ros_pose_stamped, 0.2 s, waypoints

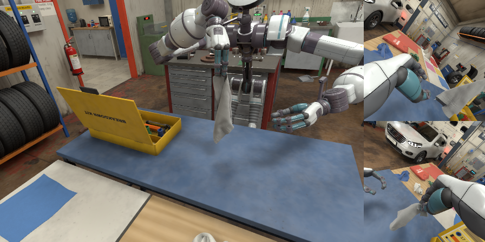R 772 53 400, 7 3 -100, 93 35 8, 0, tips 22 51 154, 31 66 155, 6 60 155. L 762 280 223, 17 -95 -26, -98 -18 0, 36, tips 21 -30 153, 30 -86 155, 6 -86 154. Base. Camera 1564 294 668, -76 -41 -51, -44 89 -7
right_pose: {position: {x: 0.7716, y: 0.0533, z: 0.4000}, orientation: {x: 0.570, y: 0.821, z: 0.035, w: 0.020}}
right_gripper: {position: 0.0000}
right_thumb: {thumb_x: 0.0219, thumb_y: 0.0506, thumb_z: 0.1543}
right_index: {index_x: 0.0307, index_y: 0.0664, index_z: 0.1554}
right_middle: {middle_x: 0.0057, middle_y: 0.0603, middle_z: 0.1546}
left_pose: {position: {x: 0.7618, y: 0.2796, z: 0.2230}, orientation: {x: 0.610, y: -0.510, z: 0.467, w: 0.388}}
left_gripper: {position: 0.0357}
left_thumb: {thumb_x: 0.0212, thumb_y: -0.0300, thumb_z: 0.1534}
left_index: {index_x: 0.0297, index_y: -0.0859, index_z: 0.1548}
left_middle: {middle_x: 0.0058, middle_y: -0.0862, middle_z: 0.1543}
base: {forward: 0.0000, left: 0.0000, turn_left: 0.000}

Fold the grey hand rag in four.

right_pose: {position: {x: 0.7716, y: 0.0533, z: 0.4001}, orientation: {x: 0.570, y: 0.821, z: 0.035, w: 0.020}}
right_gripper: {position: 0.0004}
right_thumb: {thumb_x: 0.0231, thumb_y: 0.0722, thumb_z: 0.1465}
right_index: {index_x: 0.0292, index_y: 0.0521, index_z: 0.1502}
right_middle: {middle_x: 0.0067, middle_y: 0.0545, middle_z: 0.1519}
left_thumb: {thumb_x: 0.0211, thumb_y: -0.0301, thumb_z: 0.1533}
